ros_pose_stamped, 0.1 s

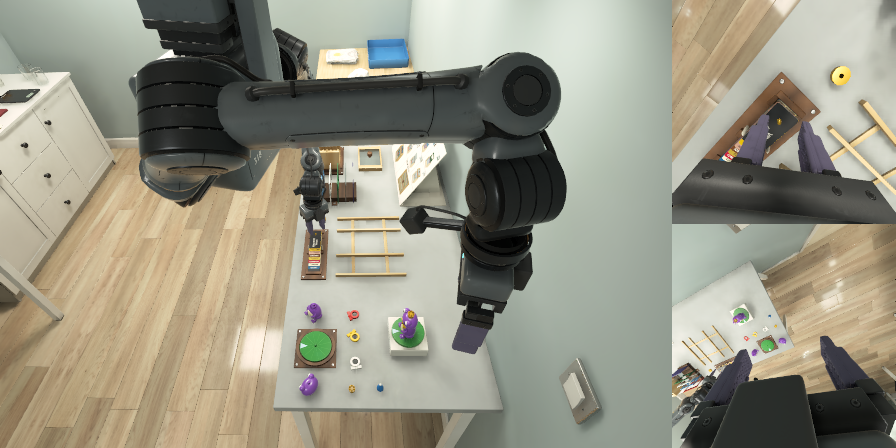R 541 -374 659, 0 0 -100, 0 -100 0, 94. L 73 239 65, 0 0 -100, 67 75 0, 40. Base. Camera 468 -675 1109, -23 66 -72, 96 28 -5
right_pose: {position: {x: 0.5406, y: -0.3737, z: 0.6593}, orientation: {x: -1.000, y: 0.000, z: 0.000, w: 0.000}}
right_gripper: {position: 0.0940}
left_pose: {position: {x: 0.0728, y: 0.2392, z: 0.0645}, orientation: {x: -0.357, y: -0.934, z: 0.001, w: 0.002}}
left_gripper: {position: 0.0403}
base: {forward: 0.0000, left: 0.0000, turn_left: 0.000}

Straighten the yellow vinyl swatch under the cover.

left_pose: {position: {x: 0.0711, y: 0.2573, z: 0.0646}, orientation: {x: -0.148, y: -0.989, z: -0.003, w: -0.001}}
base: {forward: -0.0001, left: -0.0002, turn_left: 0.000}
